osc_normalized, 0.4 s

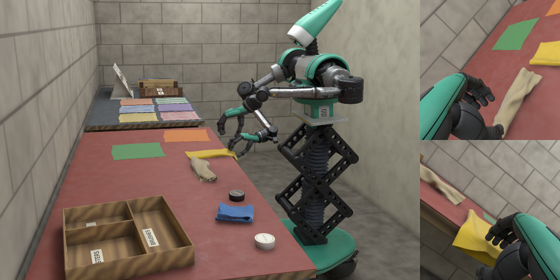R 415 32 3, 66 10 -74, 74 10 67, 43, tips 15 18 124, 21 76 125, 4 76 125, -12 76 122, -28 78 110. L 510 336 186, 16 -7 -98, -87 46 -17, 40, tips 15 -19 125, 21 -74 125, 4 -74 125, -13 -75 122, -28 -77 109. Base. Camera 864 1977 641, -16 -95 -28, -99 16 0

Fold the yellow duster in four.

[0.056, 0.010, -0.033, 0.000, 0.000, 0.000, -0.13, -0.001, -0.033, 0.000, 0.000, 0.035, 0.000, 0.000, 0.029, 0.001, 0.000, 0.032, 0.000, -0.001, 0.030, -0.005, 0.000, 0.000, 0.000, 0.000, 0.000, 0.000, 0.17, 0.000, 0.000, 0.000, 0.000, 0.000, 0.000, 0.000, 0.000, 0.000, 0.000, 0.000, 0.000, 0.000, 0.000, 0.000, 0.000, 0.000, 0.000]
